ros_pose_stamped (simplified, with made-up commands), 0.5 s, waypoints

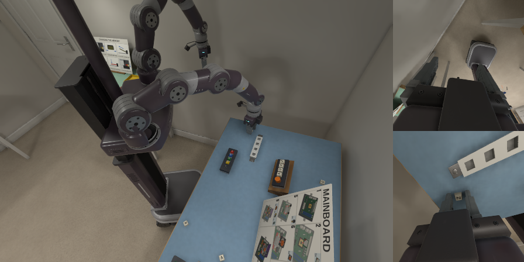R 533 24 17, 0 1 -100, -69 -72 -1, 32. L 328 428 207, 0 0 -100, 0 -100 0, 94. Base. Camera 303 -645 805, -6 67 -74, 99 -5 -13
right_pose: {position: {x: 0.5334, y: 0.0240, z: 0.0171}, orientation: {x: -0.928, y: 0.372, z: 0.001, w: 0.003}}
right_gripper: {position: 0.0321}
left_pose: {position: {x: 0.3280, y: 0.4278, z: 0.2068}, orientation: {x: 1.000, y: 0.000, z: -0.001, w: 0.001}}
left_gripper: {position: 0.0940}
base: {forward: 0.0000, left: 0.0000, turn_left: 0.000}

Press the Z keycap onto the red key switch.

right_pose: {position: {x: 0.5334, y: 0.0237, z: 0.0131}, orientation: {x: -0.925, y: 0.379, z: -0.001, w: 0.005}}
right_gripper: {position: 0.0001}
left_pose: {position: {x: 0.3278, y: 0.4276, z: 0.2068}, orientation: {x: 1.000, y: 0.000, z: -0.001, w: 0.000}}
base: {forward: 0.0000, left: -0.0001, turn_left: 0.000}
